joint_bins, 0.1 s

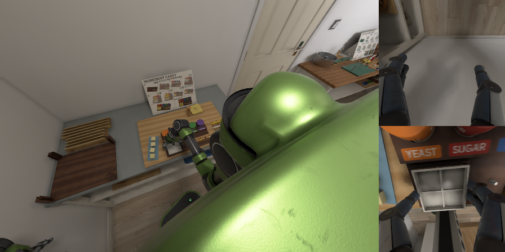R joints 15 -6 107 40 -93 104, 443 -247 48, 0 0 -100, -40 -92 0, 87, tips 0 -51 145, 12 53 147, -12 53 147. L joints 35 10 96 -39 -111 -75, 407 530 84, 11 8 -99, -86 50 -6, 126, tips 0 75 145, 12 -74 147, -12 -74 147. Torso joints 676. Base. Head -45 55. Camera 84 -50 871, 40 -40 -82, -70 -71 0

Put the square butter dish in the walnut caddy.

128 128 128 128 128 128 146 128 128 128 128 128 128 128 128 128 128 128 128 128 128 128 255 128 128 128 128 128 128 128 128 128 128 128 128 128 128 128
